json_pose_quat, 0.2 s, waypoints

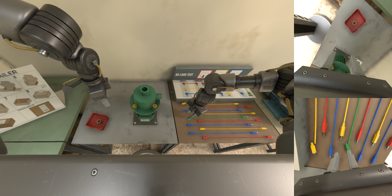R 426 -308 46, 0 0 -100, -91 -42 0, 26. L 378 189 290, 0 0 -100, 94 35 0, 45. Base. Head 0 55. Camera 122 -1 669, 57 0 -82, 0 -100 0
{"right": {"position": [0.426, -0.308, 0.046], "rotation": [0.001, 0.844, -0.537, 0.003], "gripper": 0.026}, "left": {"position": [0.378, 0.189, 0.290], "rotation": [0.003, 0.572, 0.820, -0.001], "gripper": 0.045}, "base": [0.000, 0.000, 0.000], "head": [-0.002, 0.960]}

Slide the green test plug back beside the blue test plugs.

{"right": {"position": [0.411, -0.313, 0.034], "rotation": [0.001, 0.884, -0.467, 0.003]}, "left": {"position": [0.379, 0.190, 0.290]}}
